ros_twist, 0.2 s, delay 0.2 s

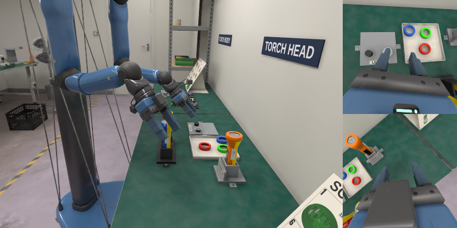R 529 -327 219, 65 -16 -74, -23 -97 0, 66. L 521 108 127, 67 5 -74, 7 -100 0, 53. Base. Camera 702 -914 511, -26 90 -36, 96 28 2

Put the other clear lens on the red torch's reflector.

right_twist: {linear: {x: 0.000, y: 0.000, z: 0.000}, angular: {x: 0.00, y: 0.00, z: 0.00}}
right_gripper: {position: 0.066}
left_twist: {linear: {x: 0.033, y: 0.056, z: -0.092}, angular: {x: -0.02, y: 0.00, z: 0.12}}
left_gripper: {position: 0.053}
cmd_vel: {linear: {x: 0.000, y: 0.000}, angular: {z: 0.00}}
